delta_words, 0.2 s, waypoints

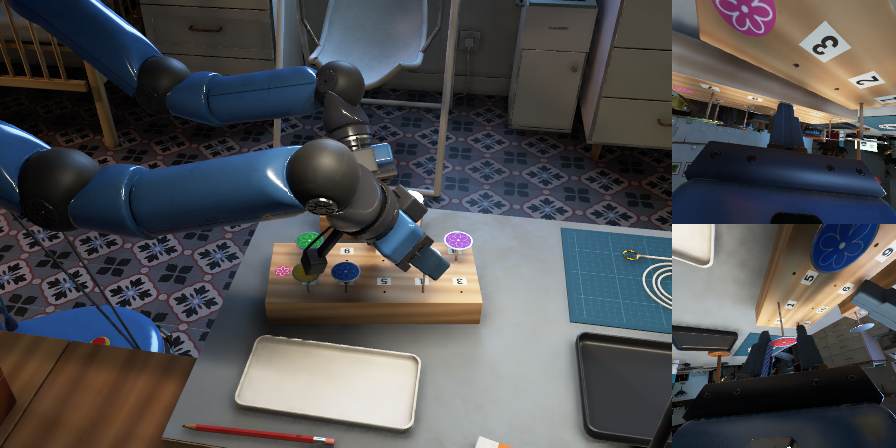R 99 564 643, 54 78 32, -49 -1 87, 35. L 39 606 739, 21 66 -72, 96 0 27, 0. Camera 664, -2 62 78, 100 2 0

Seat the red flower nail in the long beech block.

R left 1 down 9 tipaway 0 close 35 L down 3 tipaway 0 open 1
